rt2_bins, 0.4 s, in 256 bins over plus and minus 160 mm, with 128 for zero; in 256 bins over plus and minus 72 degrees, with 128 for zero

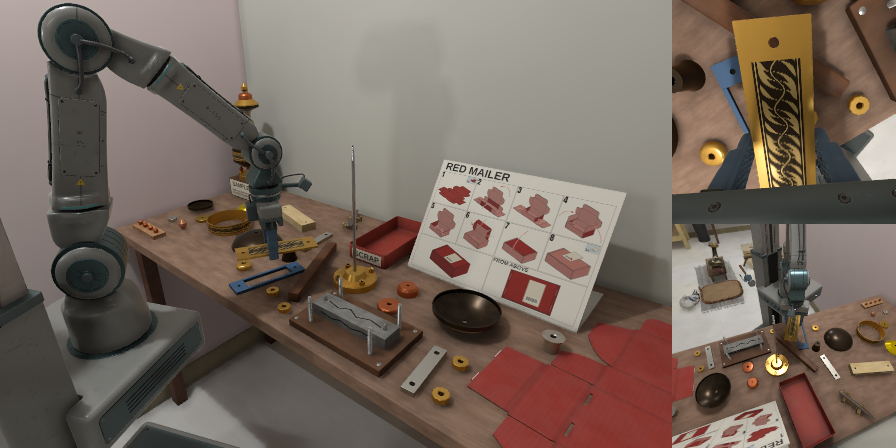R 306 -241 102, -1 0 -100, -81 -58 1, 55. Base. Camera -451 -653 528, 87 29 -40, 31 -95 -3

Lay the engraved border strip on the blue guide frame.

0 139 153 77 128 128 152 150 128 128 128
